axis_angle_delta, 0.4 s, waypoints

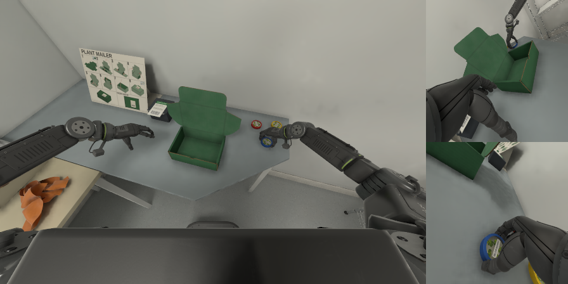R 544 -281 13, 0 0 -100, 71 70 0, 53, tips 13 5 105, 17 71 106, 3 71 105, -11 66 103, -23 67 92. L 458 300 140, 10 -15 -98, -54 82 -18, 81, tips 12 10 103, 18 -89 104, 3 -90 105, -11 -90 102, -23 -88 86. Base. Head 0 56. Camera 124 0 637, 56 0 -83, 0 -100 0

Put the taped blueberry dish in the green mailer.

right position: -0.1 0.1 1.9; gripper: 3.8; thumb: 0.0 0.7 0.0; index: 0.0 -0.5 0.0; middle: 0.0 -0.4 0.0; ring: 0.0 -0.2 -0.1; little: 0.0 -0.1 0.0
left position: 0.0 0.0 0.0; gripper: 8.0; thumb: 0.0 0.0 0.0; index: 0.0 0.0 0.0; middle: 0.0 0.1 0.0; ring: 0.0 0.1 0.0; little: 0.0 0.1 0.0
base: 0.0 0.0 0.0
